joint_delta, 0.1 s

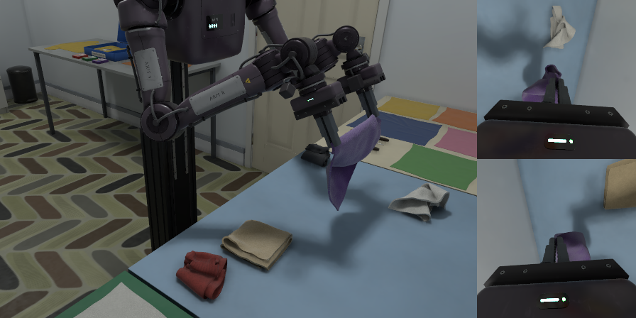R joints 17 11 -31 113 22 -96 101, 543 -103 1077, 51 0 -86, -86 0 -51, 4. L joints 24 17 -39 110 65 -101 67, 544 142 1076, 50 0 -87, 87 0 50, 5. Torso joints 861. Base. Camera 852 -871 1425, -54 72 -45, 80 61 2

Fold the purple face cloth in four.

R500502498502501500503496 L501503498502501499504495 B500500500
